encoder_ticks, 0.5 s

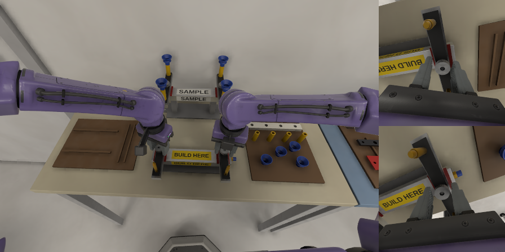R joints 108 46 68 121 -56 -91 -63, 413 -136 946, 0 0 -100, -31 -95 0, 38. L joints 126 24 50 112 -46 -70 61, 435 81 945, 0 0 -100, 46 89 0, 38. Torso joints 756. Base. Camera 125 -4 1464, 61 -3 -79, -5 -100 0
3280,2572,2823,3424,1409,1008,1331,38,3477,2322,2615,3319,1528,1256,2737,38,756,0,0,2048

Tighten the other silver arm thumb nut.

3257,2584,2847,3427,1404,992,1164,0,3508,2299,2583,3319,1554,1293,2871,0,756,0,0,2048
